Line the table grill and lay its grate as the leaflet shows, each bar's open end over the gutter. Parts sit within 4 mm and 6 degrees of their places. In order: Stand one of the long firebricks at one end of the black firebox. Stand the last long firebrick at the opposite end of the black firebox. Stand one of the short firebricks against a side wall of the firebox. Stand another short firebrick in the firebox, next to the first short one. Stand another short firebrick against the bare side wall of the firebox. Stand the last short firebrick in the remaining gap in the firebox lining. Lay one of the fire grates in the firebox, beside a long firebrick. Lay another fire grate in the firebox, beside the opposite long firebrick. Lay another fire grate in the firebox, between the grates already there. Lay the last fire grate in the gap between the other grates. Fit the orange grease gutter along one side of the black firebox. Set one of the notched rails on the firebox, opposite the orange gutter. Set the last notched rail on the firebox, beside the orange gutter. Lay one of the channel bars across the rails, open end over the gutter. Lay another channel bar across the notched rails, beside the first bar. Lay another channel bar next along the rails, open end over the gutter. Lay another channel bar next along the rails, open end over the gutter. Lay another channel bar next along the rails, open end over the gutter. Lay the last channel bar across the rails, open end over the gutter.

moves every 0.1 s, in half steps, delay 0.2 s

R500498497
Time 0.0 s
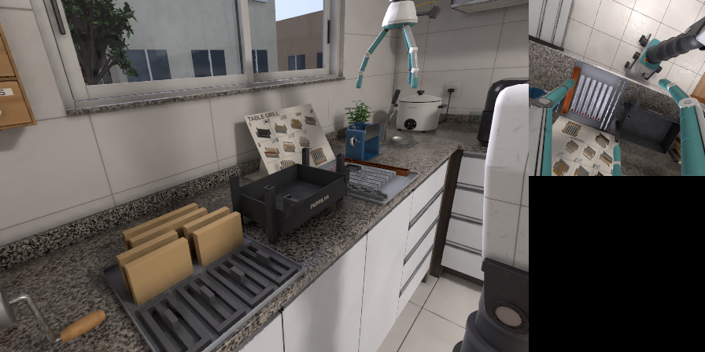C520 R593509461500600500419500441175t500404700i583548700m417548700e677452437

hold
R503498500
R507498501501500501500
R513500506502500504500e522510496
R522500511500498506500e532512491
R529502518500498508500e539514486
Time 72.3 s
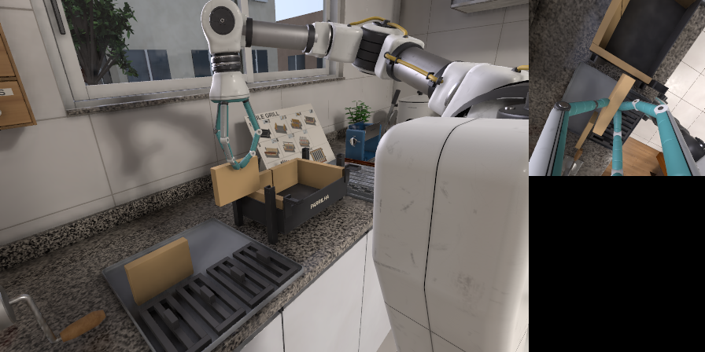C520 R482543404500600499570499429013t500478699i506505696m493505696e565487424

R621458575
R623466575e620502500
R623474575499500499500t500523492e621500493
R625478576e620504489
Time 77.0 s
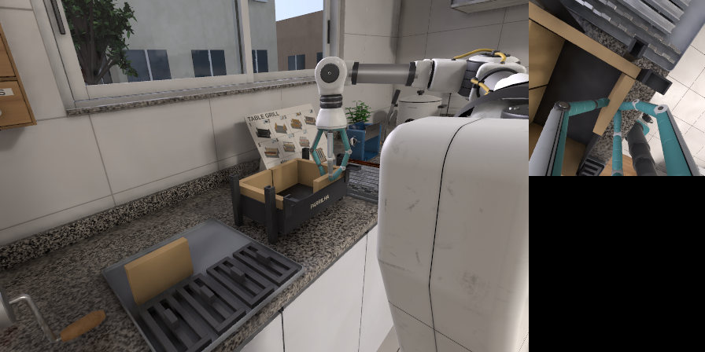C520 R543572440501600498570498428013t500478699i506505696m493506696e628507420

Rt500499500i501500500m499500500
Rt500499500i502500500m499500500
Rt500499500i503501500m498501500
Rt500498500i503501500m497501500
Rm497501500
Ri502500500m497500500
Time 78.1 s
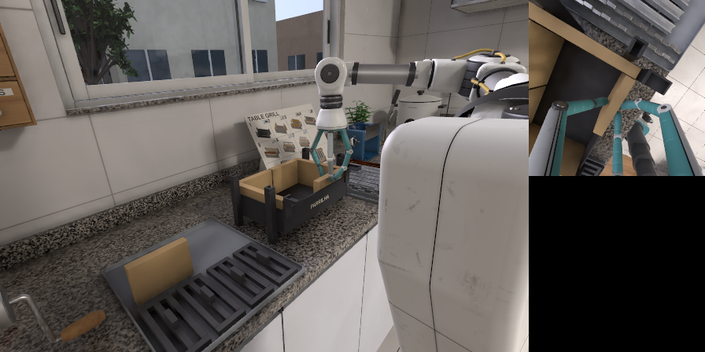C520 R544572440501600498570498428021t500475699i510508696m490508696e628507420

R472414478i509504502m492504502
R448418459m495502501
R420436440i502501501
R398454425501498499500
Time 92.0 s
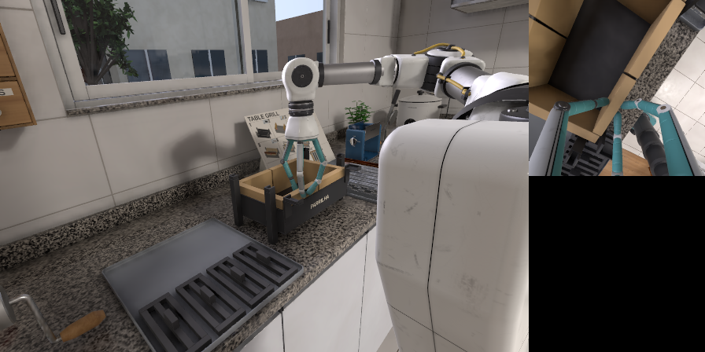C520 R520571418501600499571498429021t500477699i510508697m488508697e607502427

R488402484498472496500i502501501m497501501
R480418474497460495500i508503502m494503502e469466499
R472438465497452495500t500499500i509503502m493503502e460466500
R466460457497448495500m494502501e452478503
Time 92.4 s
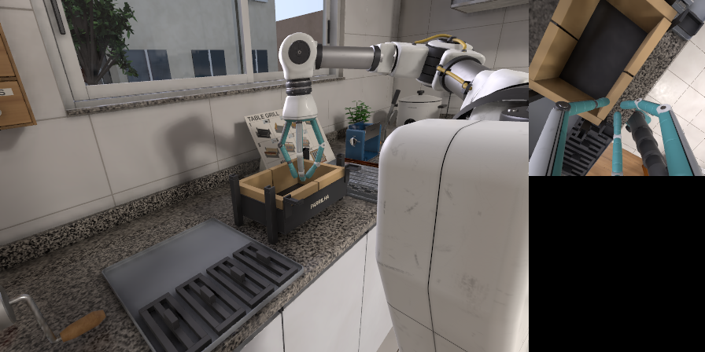C520 R519558417502600499576497435022t500477699i511509698m487509697e605497427

R462478450497448495500i504501501e446482503
R459494447497448495500
R457504446497448495500
R457508446497448495500m499501501
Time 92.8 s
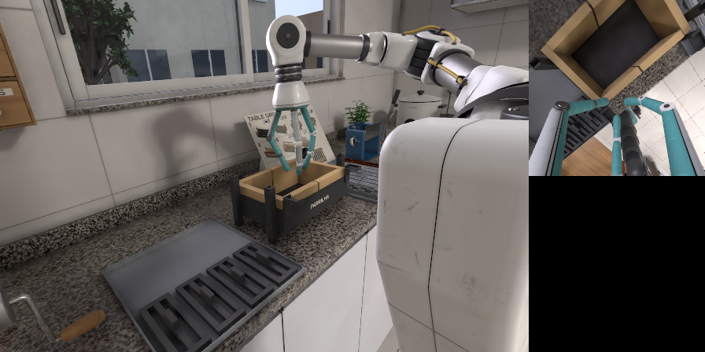C520 R514552410506600498592493461034t500476699i520511700m480511699e595492427

R458510444498448493500
R458512444498448493500
R458514444500448494500
R458514444500448494500
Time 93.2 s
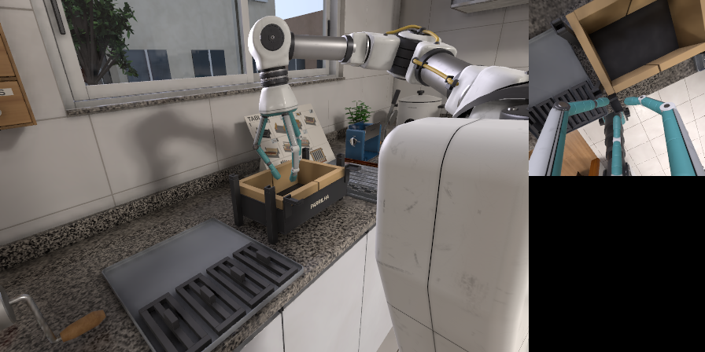C520 R508553403510600499598490485035t500476699i520512700m479512700e587492427

R458514444500448494500
R460518446501446493500t500502499i497499499m503498499
R460524449501448493500t500508498i490494497m511494497
R463530451502448494500t500501500i497499499m503498499
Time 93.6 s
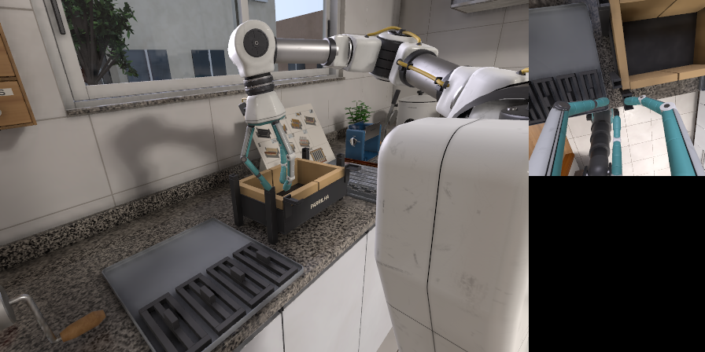C520 R502556395513599502598487512035t500476699i520511700m479512700e576492427

R468538455501448496500t500507498i491495497m509495497
R472544459501448496500t500498502i505503502m496502502e451510492
R475550465502448494500t500498501e454518494
R480560469504448496500e457522494
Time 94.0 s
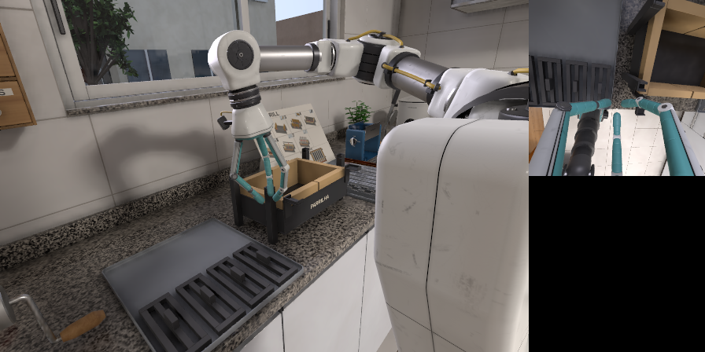C520 R496562388515599507589483542017t500483698i512507697m488507697e563493425

R483574471504448496500e462534498
R486588477503456497500e464542498
R489598482503470497500
R492588488
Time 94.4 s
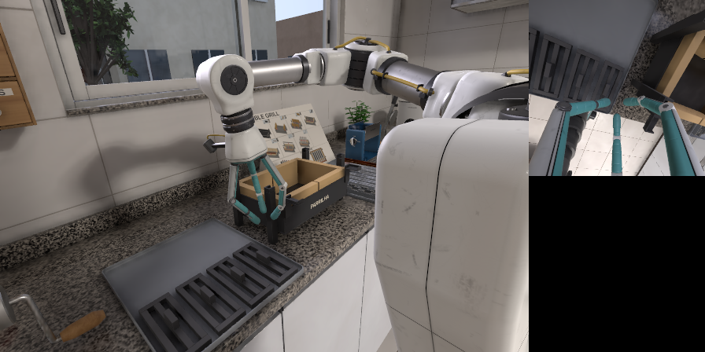C520 R494570384515598513576480562029t500479699i518511700m482510700e557495424

R495568490
R498542493
R500524497
hold
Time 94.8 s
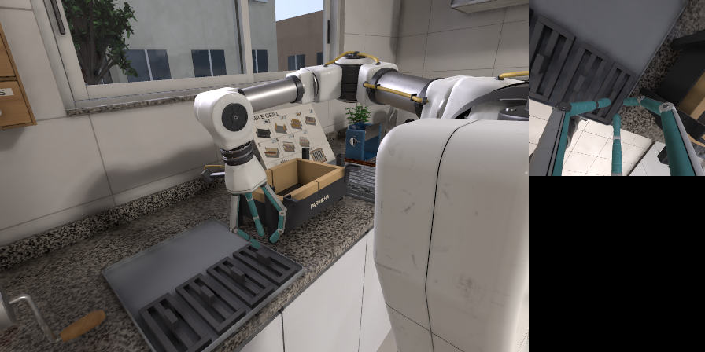C520 R493583383515598515570479569029t500479699i518511700m482510700e552502424

R500504497
hold
hold
hold
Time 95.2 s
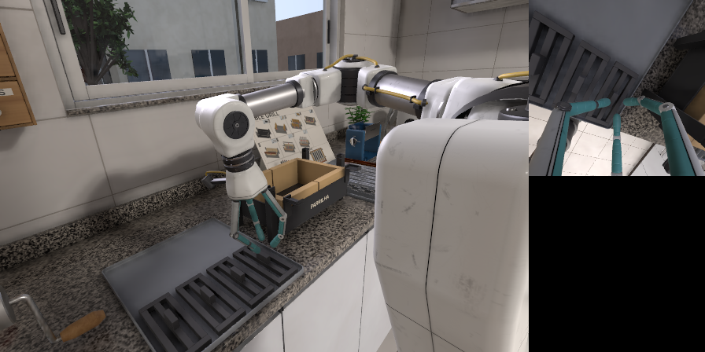C520 R493586383515598515570479569029t500479699i518511700m482510700e552504424

R500506497
R500514497
R500526497
R500532497
R500532497
R500526497t500502500i498498500m503498500
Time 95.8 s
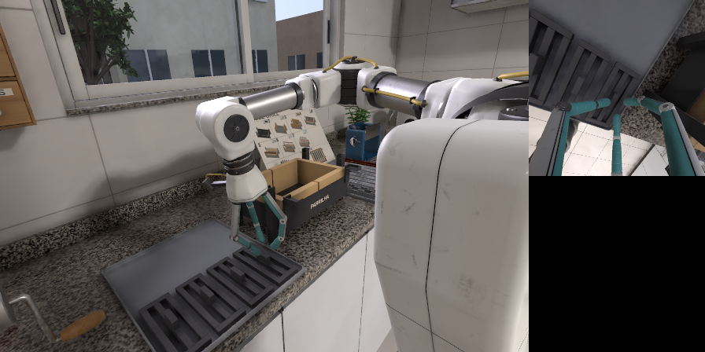C520 R493588383515598515570479568029t500479699i518511700m482510700e552505425

R500518497t500508500i493496500m505497500
R500510497t500510500i491495500
Rt500500501i495497500m505497500
Rt500501499i499499499m502499499
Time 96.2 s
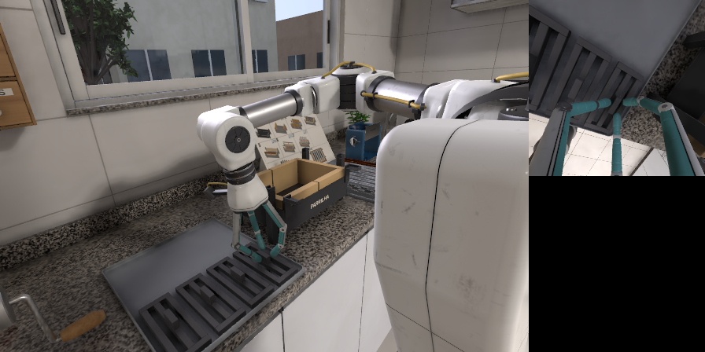C520 R492593383515598515570479569020t500483700i514508700m486508700e551508425

Rt500508497i491494496m510494496
Rt500517494i483489492m518489492
Rt500521493i478487490m522487490
Rt500520493
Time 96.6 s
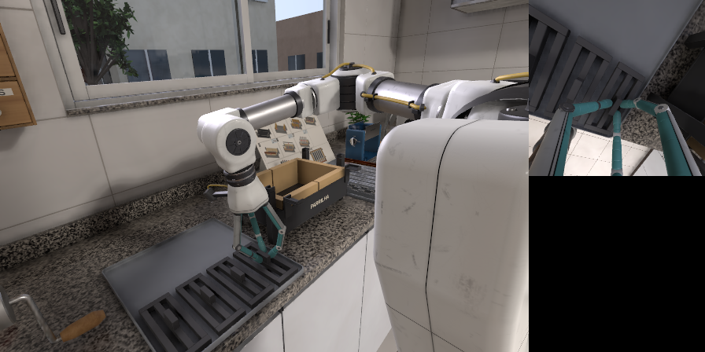C520 R493593383515598515570479568013t500484699i510506699m490506699e551508425

Rt500520493i483487491m517487491
hold
hold
R499496499
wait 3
R500484497
R500468497
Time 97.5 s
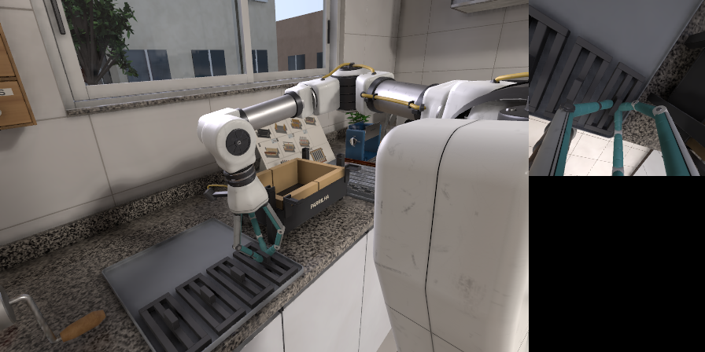C520 R492593383515598515570479569006t500486699i504506697m496506697e551508425

R500442497
R500414497
R500386497
R500366497t500512496i483491492e518430492
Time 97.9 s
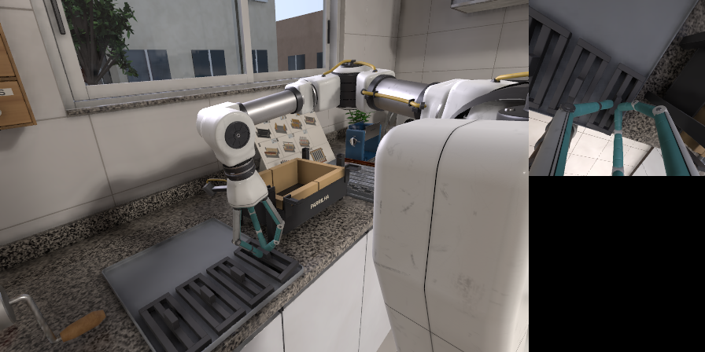C520 R493589383515598515570479568000t500492697i504503697m496503697e552506425

R503354503t500511496i484491493m516491493e523420489
R504368504t500494502i503502502m497502502e526416486
R504410504t500501500i495498499m505498499e521440489
Rt500507498i488494495m512493495e514466494
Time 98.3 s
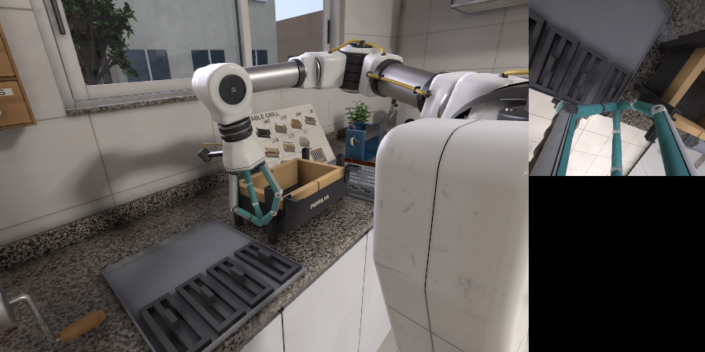C520 R493569384515598515570479568000t500494697i504502697m496502697e554497424

Rt500510497i486493494
R500494497t500496502i504504502m495503502
Ri505504502
hold
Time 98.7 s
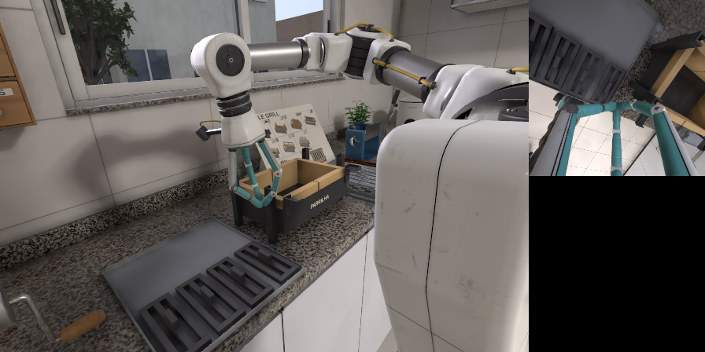C520 R493561384515598515570479569000t500493697i505502697m496502697e556489422

R500502497t500495501i506503501m495504501
R500514497t500491500i509505500m491506500
R500534497t500491500i508505500m491505500
R501566496500498500500t500494500
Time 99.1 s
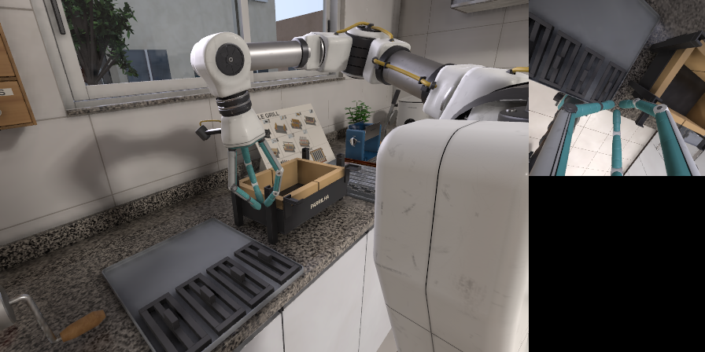C520 R493561384515598515570479568013t500487699i511506700m489506700e556488422

R501594496i502501500
R501612496
R501608496
R501586496
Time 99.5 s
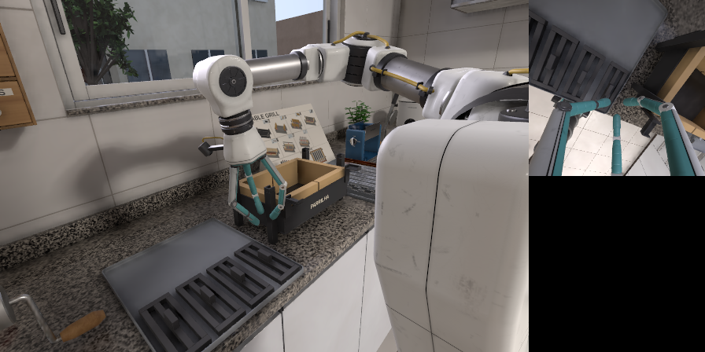C520 R493571384515598515569479569029t500479699i518510699m482510699e555493423

R501558496
R500534497
hold
hold
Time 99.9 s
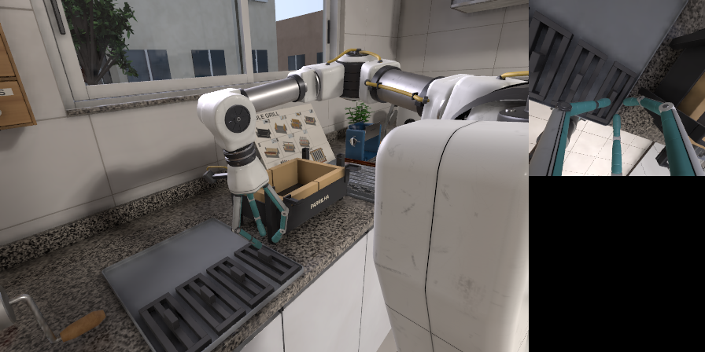C520 R494584384515598515569479569029t500479699i518510699m482510699e554501424

hold
hold
R500508497500498500500
R499516499
R499528499
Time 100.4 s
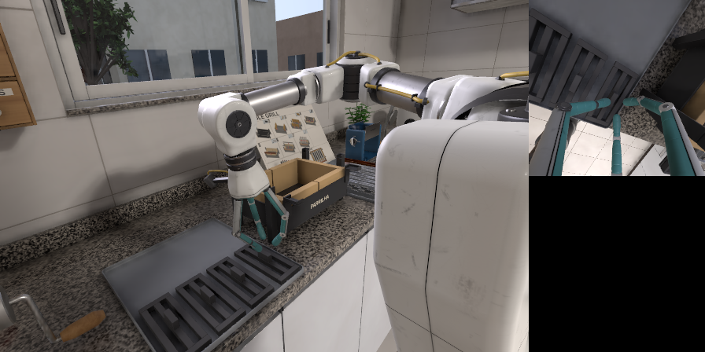C520 R493586384515598515569479569029t500479699i518510699m482510699e554502425

R497534497
R498536496
R500532497t500503500i498499500m502499500e500516503
R500522497t500508500i493496500m507496500e503506503
